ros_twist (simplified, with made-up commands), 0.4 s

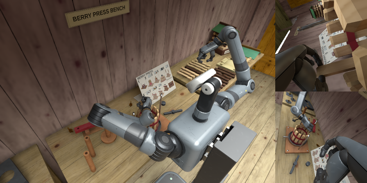R 305 -441 481, 1 0 -100, 62 78 0, 16, tips 17 24 107, 26 69 109, 6 44 75, -13 41 67. L 495 -38 236, 95 -2 -31, -4 98 -19, 10, tips 18 -27 108, 25 -63 109, 6 -45 64, -14 -42 56. Base. Camera -131 520 1057, 58 -49 -66, -66 -76 -1

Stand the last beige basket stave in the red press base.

right_twist: {linear: {x: 0.000, y: 0.000, z: 0.000}, angular: {x: 0.00, y: 0.00, z: 0.00}}
right_gripper: {position: 0.016}
right_thumb: {thumb_x: 0.000, thumb_y: 0.000, thumb_z: 0.000}
right_index: {index_x: 0.000, index_y: 0.000, index_z: 0.000}
right_middle: {middle_x: 0.000, middle_y: 0.000, middle_z: 0.000}
right_ring: {ring_x: 0.000, ring_y: 0.000, ring_z: 0.000}
left_twist: {linear: {x: 0.000, y: -0.001, z: -0.077}, angular: {x: 0.00, y: 0.00, z: 0.00}}
left_gripper: {position: 0.000}
left_thumb: {thumb_x: 0.000, thumb_y: 0.000, thumb_z: 0.000}
left_index: {index_x: 0.000, index_y: 0.000, index_z: 0.000}
left_middle: {middle_x: 0.000, middle_y: 0.000, middle_z: 0.000}
left_ring: {ring_x: 0.000, ring_y: 0.000, ring_z: 0.000}
cmd_vel: {linear: {x: 0.000, y: 0.000}, angular: {z: 0.000}}
